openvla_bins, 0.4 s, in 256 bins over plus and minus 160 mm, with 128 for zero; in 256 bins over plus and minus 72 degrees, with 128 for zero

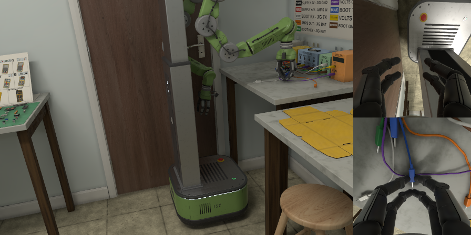R 565 -209 1623, 10 93 35, 83 11 -55, 5, tips 18 -10 146, 18 11 146, -18 5 147, -18 -4 147. L 169 -38 2077, -14 94 30, 19 33 -93, 50, tips 18 33 146, 18 -33 146, -18 -33 146, -18 33 146. Base. Camera 1305, -10 -93 -35

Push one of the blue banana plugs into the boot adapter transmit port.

128 128 128 128 128 128 0 128 128 128 128 128 128 128 128 128 128 128 128 128 128 128 128 128 128 102 128 128 128 128 128 128 128 128 128 128 128 128 128 128 128
